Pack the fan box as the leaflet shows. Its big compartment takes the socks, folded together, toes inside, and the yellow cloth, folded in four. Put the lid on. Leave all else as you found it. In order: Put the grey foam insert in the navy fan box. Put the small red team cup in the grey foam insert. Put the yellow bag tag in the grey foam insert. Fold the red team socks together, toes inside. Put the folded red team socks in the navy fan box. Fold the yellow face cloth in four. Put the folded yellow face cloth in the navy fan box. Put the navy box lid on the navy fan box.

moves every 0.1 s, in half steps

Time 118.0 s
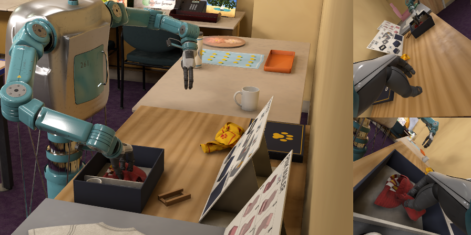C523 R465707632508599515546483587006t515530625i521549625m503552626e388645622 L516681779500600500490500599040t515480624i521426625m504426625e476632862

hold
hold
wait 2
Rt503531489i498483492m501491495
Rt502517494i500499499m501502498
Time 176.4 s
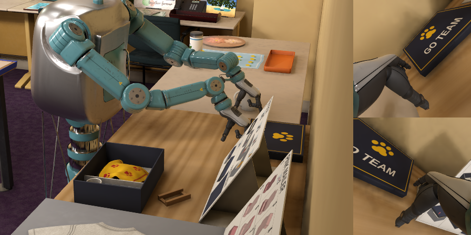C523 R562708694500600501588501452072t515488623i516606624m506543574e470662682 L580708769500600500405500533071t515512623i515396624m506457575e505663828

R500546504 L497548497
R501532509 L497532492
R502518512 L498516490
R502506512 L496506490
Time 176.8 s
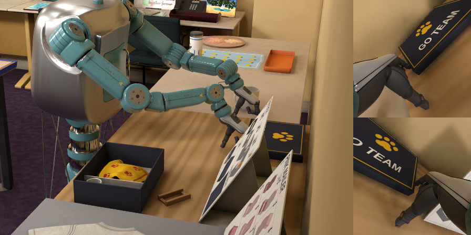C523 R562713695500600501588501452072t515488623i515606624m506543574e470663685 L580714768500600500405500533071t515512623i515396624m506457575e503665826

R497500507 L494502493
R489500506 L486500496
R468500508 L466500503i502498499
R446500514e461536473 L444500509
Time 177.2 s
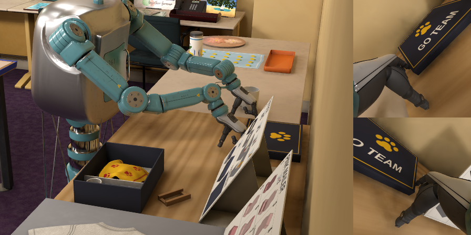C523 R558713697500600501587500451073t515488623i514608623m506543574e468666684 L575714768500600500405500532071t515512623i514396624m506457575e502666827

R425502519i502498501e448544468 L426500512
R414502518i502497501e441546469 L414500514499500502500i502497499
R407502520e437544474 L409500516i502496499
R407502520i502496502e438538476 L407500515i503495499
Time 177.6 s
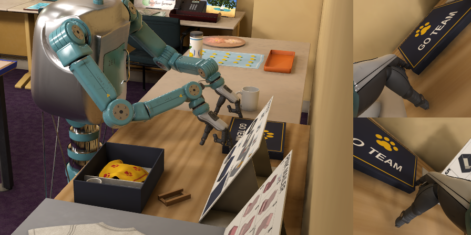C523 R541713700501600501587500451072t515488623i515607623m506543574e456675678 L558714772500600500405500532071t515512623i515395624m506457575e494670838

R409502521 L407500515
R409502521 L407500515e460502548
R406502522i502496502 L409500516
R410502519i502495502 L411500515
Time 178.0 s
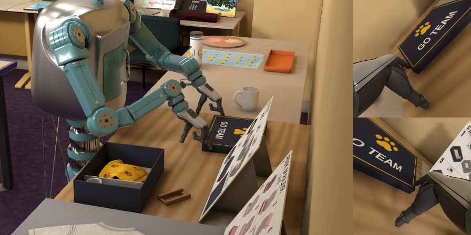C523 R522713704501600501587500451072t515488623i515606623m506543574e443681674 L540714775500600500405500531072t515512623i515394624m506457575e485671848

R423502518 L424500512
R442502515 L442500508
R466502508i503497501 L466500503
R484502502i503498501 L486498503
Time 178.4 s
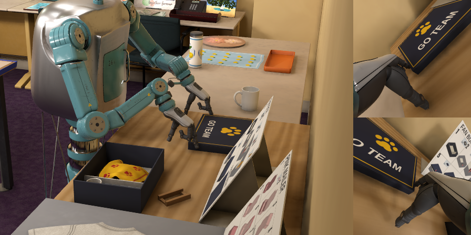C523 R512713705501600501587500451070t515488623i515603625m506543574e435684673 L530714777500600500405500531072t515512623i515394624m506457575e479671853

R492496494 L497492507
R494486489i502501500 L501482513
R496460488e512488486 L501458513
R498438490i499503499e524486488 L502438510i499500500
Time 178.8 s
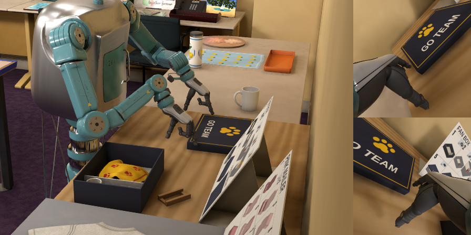C523 R511707704500600501588500452070t515488623i517603625m506543574e435683671 L530708780500600500405500532072t515512623i517394624m506457575e479669855

R500440496i498503499 L502440505i498500500
R501458498 L502458501
R500478500 L500478500i499500500
R500492500
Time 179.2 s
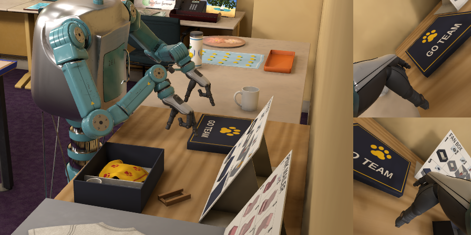C523 R511700703500600501588501452071t515488623i516605624m506543574e439682670 L530700780500600500405500532072t515512623i515394624m506457575e482667856

L500498500
hold
hold
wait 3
R506500500500508500500 L514502493500506500500
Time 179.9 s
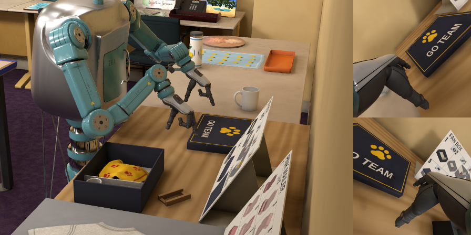C523 R511700703500600501587501451071t515488623i516605624m506543574e440682670 L530700780500600500405500532072t515512623i515394624m506457575e483667856

R516502504500518500500 L530502484500514500500
R530502510500532500500 L559502473500524500500
R540504514499544502500 L582502460500534500500
R545504517499550502500 L596502451498540499500
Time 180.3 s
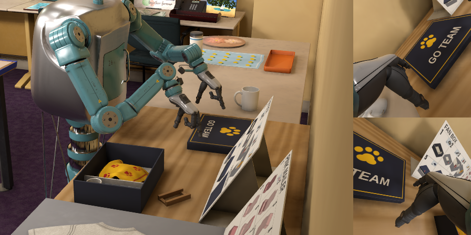C523 R518700705499600501572501431071t515488623i516605624m506543574e446682679 L543700773499600500414499550072t515512623i515394624m506457575e489666851

R543504516498550499500 L600502448498542499500
R534502512499538497500 L601500449499542497500
R520502508500524500500 L601500449499542497500
R510502502500512500500 L599502450500540500500
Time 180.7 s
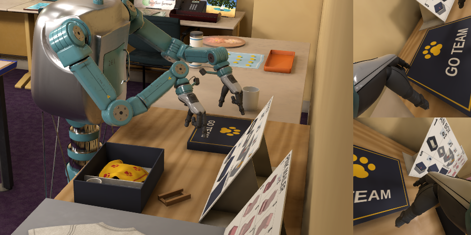C523 R524701708499600501553501415071t515488623i516605624m506543574e454679690 L564701763500600500432500574072t515512623i515394624m506457575e502662838

R504500502 L593502454500538500500
L569502464499530497500
L544500477499518497500
L522500490500508500500
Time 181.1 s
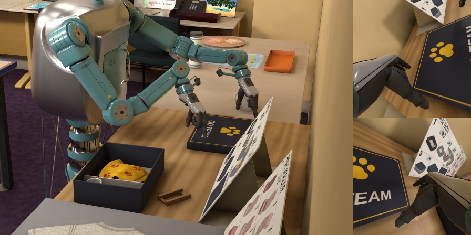C523 R524701708500600500552500415071t515488623i516605624m506543574e454679691 L577701756500600500447500585072t515512623i515394624m506457575e511656823

L508500497
hold
hold
hold
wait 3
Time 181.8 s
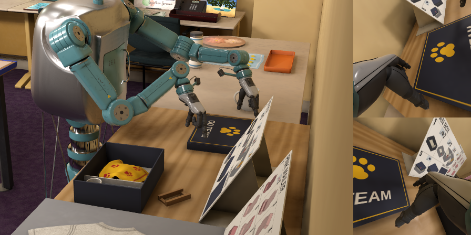C523 R524701708500600501553500415071t515488623i516605624m506543574e454679691 L578701756500600500447500585072t515512623i515394624m506457575e511655822

R500512500 L500512500
R500524500 L500524500
R500536500 L500536500
R500542500 L500542500
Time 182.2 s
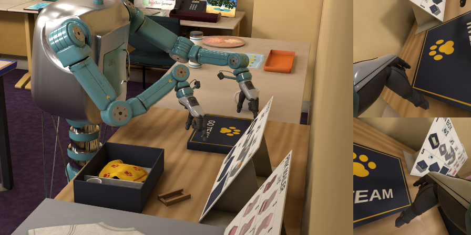C523 R524705708500600501553501415071t515488623i516605624m506543574e453680691 L578705756499600500447500585072t515512623i515394624m506457575e511657821

R500542500 L500542500
R500538500 L500538500
R500528500 L500528500
R500518500 L498518499
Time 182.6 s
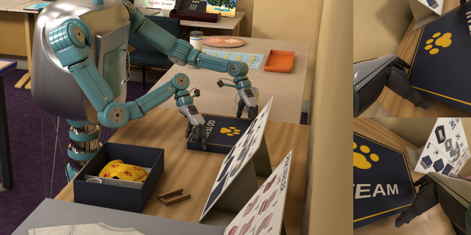C523 R524713708500600500553501415071t515488623i516605624m506543574e450681691 L578713756499600500447500585072t515512623i515394624m506457575e510659819

hold
L500502500
hold
hold
L500500500
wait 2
Rt500504501i499495501 Lt500490502i500505502
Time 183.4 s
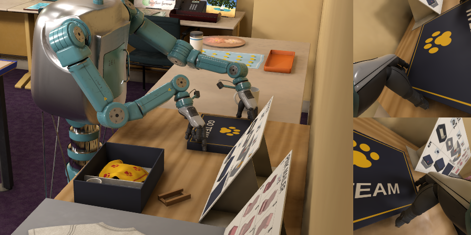C523 R524714708500600500553500415071t515488623i515605624m506543574e450682691 L578714756500600500447500585072t515512623i515394624m506457575e509659819

hold
Rt500504501i500499500 Lt500492501
Rt500504501 Lt501497501i500503501m500500499
Rt501508502i501498501 Lt501494502i500507502m500500497
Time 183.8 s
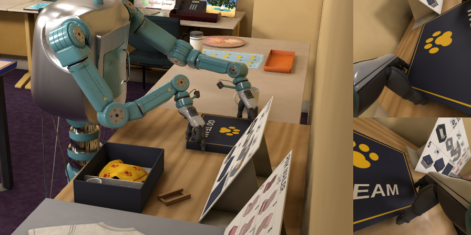C523 R524714708500600500553500415064t514492624i515599626m506543574e450682691 L578714756500600500447500585063t514505624i515398625m506457574e509659819

Rt501514503i501491502m500500497 Lt501493502i500508502
Rt501517503i500485503 Lt501489501i500510502m500500497
Rm500500497 Lt502488501i501509502m500500497
Rt503511501i501488502m500500497 Lt502488501i501508502m500500497
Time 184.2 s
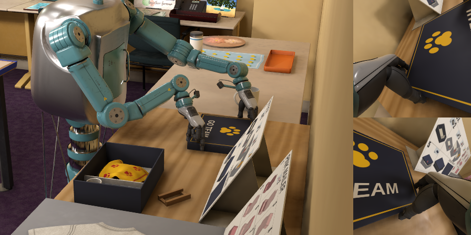C523 R524714707500600500552500415051t513502626i514593627m506543571e450682691 L578714756500600500447500585055t513500625i514403626m506457570e509659819

R501502503m500500497 Lt503488501i502510502m500500497
Rm500500497 Lt503488501i501512502m500500497
Ri502491501m500500497 Lt504486501i502512502m500500497
L497502497500502500500t504485501i501511502m501500497
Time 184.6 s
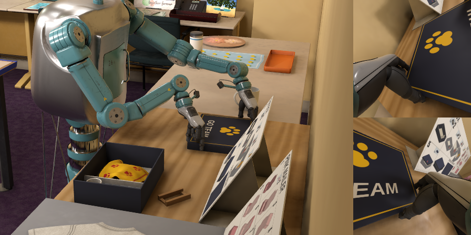C523 R524714707500600500552500415049t513503626i514590628m506544567e450682691 L578714756500600500447500585052t513499625i514407627m506457566e509659819

Rt503508501m500500497
Rt503509501i501492501 Lm500499498
hold
Rt504509501m500501498e516488476
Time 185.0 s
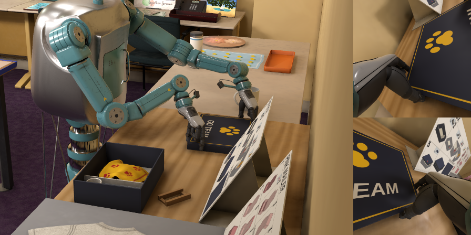C523 R524714707500600500552500415048t512503626i514590627m506544564e450682691 L578714757500600500447500585050t513498625i513409627m506456564e510659819

Re534472449
Re543460438
Re545454443 Lt505486501i502507501m500499499
R503500503t506508501i502491501e545450449
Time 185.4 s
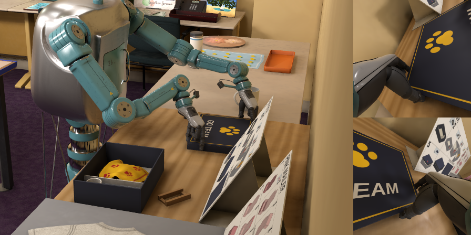C523 R524714707500600500553500415049t512504626i513590627m506545563e457675680 L578714757500600500447500585051t513498625i514410628m506455563e509659819

Re547446455
Re547440461
Re546436467
Re545432475
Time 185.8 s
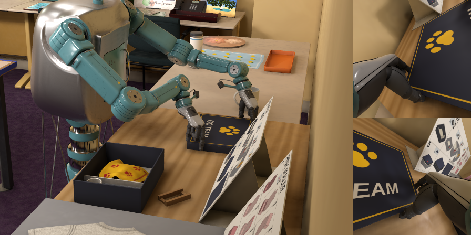C523 R524714707500600500553500415048t513503626i514589627m506545563e466663671 L578714757500600500447500585050t513498625i514411628m506455563e510659819

Re544430482 Lt505485500i501505500
Re546426489
Re545422497
Re542420504
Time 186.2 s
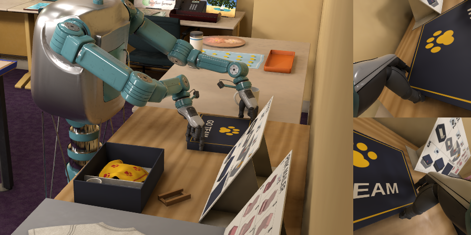C523 R524714707500600500553500415048t513503626i514589627m506545563e474649668 L578714757500600500447500585049t513497625i513411628m506455563e510659819

Rt507509501i501492501e540420514
R503496503e531434515 L494498493
R505486504e518458508 L494490493
R504466502e508470497 L493470491
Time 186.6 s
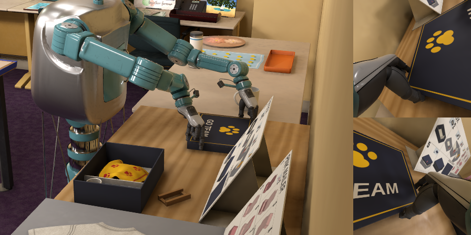C523 R523712707500600500553500415048t513504626i513590627m506545563e480636669 L578713757500600500447500585049t513497625i513412628m506455563e510659819

R501440498e504464486 L490442487
R499416493e501448477 L488418482
R495402487e499432471 L484404476
R487404473e490432461 L477406462
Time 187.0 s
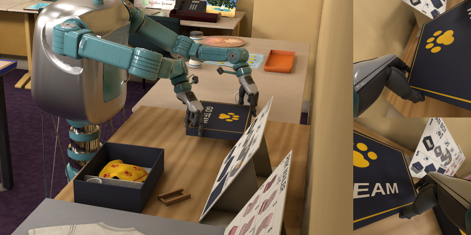C523 R522696704500600500553500415048t513504626i513590627m506545563e480626664 L577696754500600500447500585049t513497625i513412628m506455563e512655822

R476420458e478444450 L466422447
R465446438 L455448427
R456470419 L445472408
R449486409 L438488398e503504451
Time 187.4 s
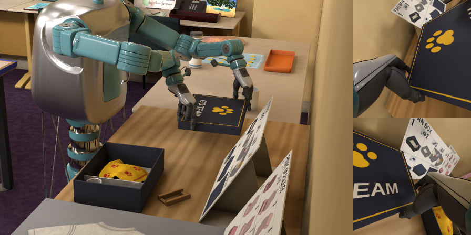C523 R513687690500600500553500415048t513504626i513590627m506545563e472618650 L568687740500600500447500585048t513497625i513412628m506455563e513653817

R446492406e424484418 L434492394e500504444
R446494406e417484424 L435494395t506486501i501502500e498504438
R447494409e410486430 L436494398
R456496423e417494444 L446496412
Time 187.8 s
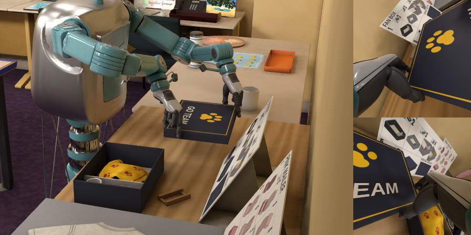C523 R501686670500600500553501415048t513504626i513589627m506545563e455615634 L556686720500600501447499585048t513496625i513412628m506455563e513653805

R470496446e439494464 L460496436
R486496472 L473498461
R498496490
hold
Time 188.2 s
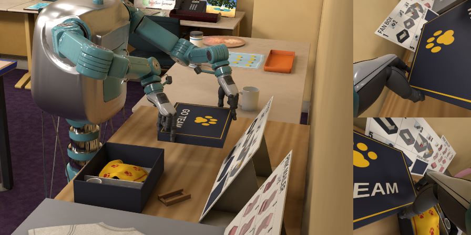C523 R497686664499600500553501415048t513504626i513589627m506545563e445614628 L553686714500600501447499585048t513496625i513412628m506455563e512653799

hold
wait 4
B498497497
B493487487
B486474473
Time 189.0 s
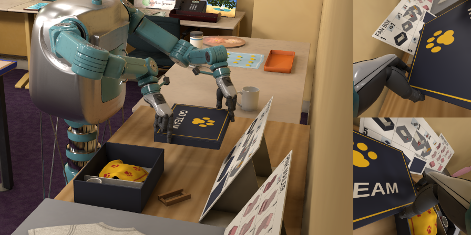C523 R493686660499600500550500414048t513504626i513589627m506545563e441614626 L549686708500600500450500586048t513496625i513412628m506455563e511653796

R501498498 B480463460
B475455451
B472451446
B471450446
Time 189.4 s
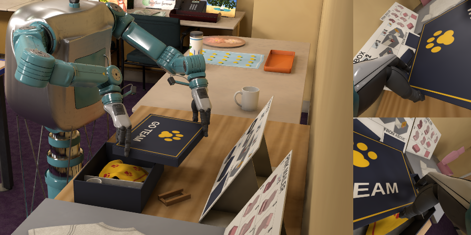C523 R459686633499600500537501407048t513504626i513589627m506545563e407614609 L522686672500600501463499593048t513496625i513412628m506455563e500653767

B473454450
B478461458
B484472468
B491484482
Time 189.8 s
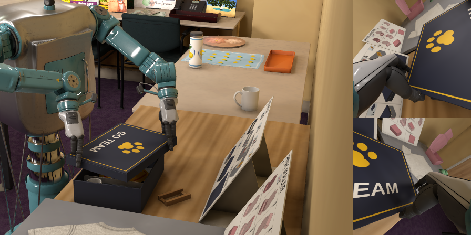C523 R430686616500600501525501403048t513504626i513589627m506545563e372614598 L497686648500600501475499597048t513496625i513412628m506455563e485653742

hold
hold
hold
hold
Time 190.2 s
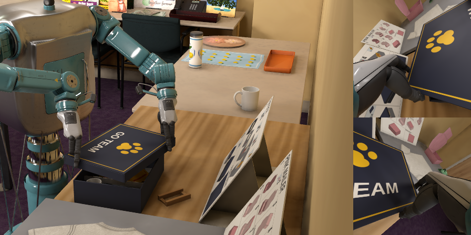C523 R430686616499600500525501403048t513504626i513589627m506545563e369615597 L498686648500600500475500597048t513496625i513412628m506455563e484653741

hold
hold
Rt507508500
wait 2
Rt507508500i501491500
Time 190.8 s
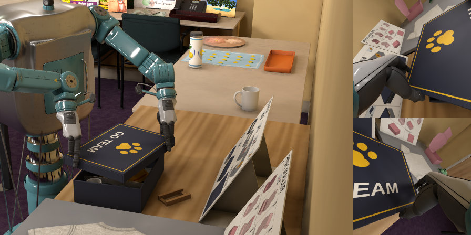C523 R430686616499600500525501403048t514504626i513589627m506545563e369614597 L497686648500600501475500597048t513496625i513412628m506455563e484653741

R508496501
R513498495500494500500t507510500i501491500 L488502504497494501500
R520498484499486502500 L486508514497486503500
R529500471497472503500t507511500i502491500 L478518526496474505500
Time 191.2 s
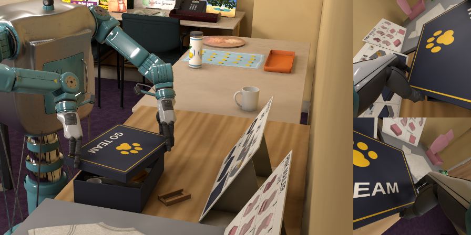C523 R431686615498600500530501405046t513505625i513587627m506545563e369614597 L497687649500600500470500595048t513496625i513412628m506455563e484655743

R540504462496462505500 L473524534495464507500
R538508466497466503500 L472528530495466507500
R529512477497478501500 L477526519496478505500
R517514490498488499500 L482522506498490504500t504487500i502503500
